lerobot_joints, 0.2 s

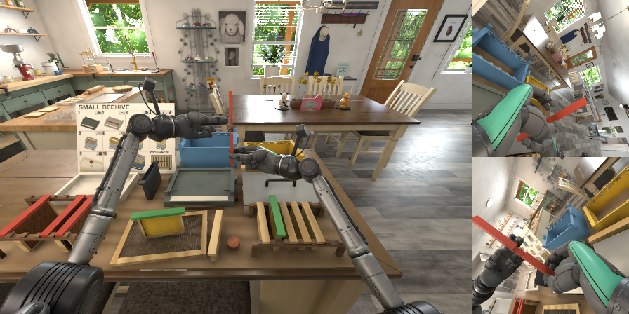R joints 33 13 -18 87 75 -49 53, 594 8 1122, -3 100 0, 97 3 -25, 9, tips 14 34 124, 23 59 125, 6 57 125, -10 43 56, -22 42 51. L joints 46 13 -11 85 69 -61 68, 628 37 1222, 3 -100 1, -94 -2 34, 29, tips 15 -25 124, 24 -69 125, 6 -69 125, -10 -40 66, -21 -39 60. Torso joints 341. Base. Head 0 30. Camera 108 0 1420, 85 0 -53, 0 -100 0
{"right_j1.pos": 33.3, "right_j2.pos": 12.6, "right_j3.pos": -17.7, "right_j4.pos": 86.7, "right_j5.pos": 75.0, "right_j6.pos": -48.6, "right_j7.pos": 53.0, "right_grip.pos": 10, "right_thumb_x.pos": 14.2, "right_thumb_y.pos": 33.6, "right_thumb_z.pos": 123.8, "right_index_x.pos": 23.4, "right_index_y.pos": 58.6, "right_index_z.pos": 125.3, "right_middle_x.pos": 6.2, "right_middle_y.pos": 57.1, "right_middle_z.pos": 124.9, "right_ring_x.pos": -10.0, "right_ring_y.pos": 43.2, "right_ring_z.pos": 56.1, "right_little_x.pos": -22.0, "right_little_y.pos": 42.0, "right_little_z.pos": 51.0, "left_j1.pos": 45.7, "left_j2.pos": 12.6, "left_j3.pos": -11.5, "left_j4.pos": 84.7, "left_j5.pos": 68.7, "left_j6.pos": -60.6, "left_j7.pos": 68.5, "left_grip.pos": 31, "left_thumb_x.pos": 15.3, "left_thumb_y.pos": -24.7, "left_thumb_z.pos": 124.4, "left_index_x.pos": 23.6, "left_index_y.pos": -69.3, "left_index_z.pos": 125.4, "left_middle_x.pos": 6.4, "left_middle_y.pos": -69.1, "left_middle_z.pos": 125.0, "left_ring_x.pos": -10.0, "left_ring_y.pos": -40.3, "left_ring_z.pos": 66.4, "left_little_x.pos": -21.2, "left_little_y.pos": -38.9, "left_little_z.pos": 59.8, "t1.pos": 341.4, "forward.pos": 0.0, "left.pos": 0.0, "turn_left.pos": 0.0, "pan.pos": 0.1, "tilt.pos": 29.9}

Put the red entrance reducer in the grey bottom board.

{"right_j1.pos": 33.3, "right_j2.pos": 12.6, "right_j3.pos": -17.7, "right_j4.pos": 86.7, "right_j5.pos": 75.0, "right_j6.pos": -48.6, "right_j7.pos": 52.9, "right_grip.pos": 0, "right_thumb_x.pos": 13.1, "right_thumb_y.pos": 47.4, "right_thumb_z.pos": 119.0, "right_index_x.pos": 22.7, "right_index_y.pos": 54.3, "right_index_z.pos": 123.9, "right_middle_x.pos": 5.6, "right_middle_y.pos": 47.9, "right_middle_z.pos": 120.3, "right_ring_x.pos": -10.1, "right_ring_y.pos": 43.4, "right_ring_z.pos": 56.1, "right_little_x.pos": -21.5, "right_little_y.pos": 41.6, "right_little_z.pos": 51.3, "left_j1.pos": 45.8, "left_j2.pos": 11.9, "left_j3.pos": -12.2, "left_j4.pos": 84.9, "left_j5.pos": 67.7, "left_j6.pos": -60.1, "left_j7.pos": 69.3, "left_grip.pos": 31, "left_thumb_x.pos": 15.4, "left_thumb_y.pos": -24.6, "left_thumb_z.pos": 124.4, "left_index_x.pos": 23.6, "left_index_y.pos": -69.3, "left_index_z.pos": 125.4, "left_middle_x.pos": 6.3, "left_middle_y.pos": -68.9, "left_middle_z.pos": 125.2, "left_ring_x.pos": -10.1, "left_ring_y.pos": -40.7, "left_ring_z.pos": 66.4, "left_little_x.pos": -20.5, "left_little_y.pos": -38.8, "left_little_z.pos": 60.0, "t1.pos": 341.4, "forward.pos": 0.0, "left.pos": 0.1, "turn_left.pos": 0.0, "pan.pos": 0.0, "tilt.pos": 30.0}
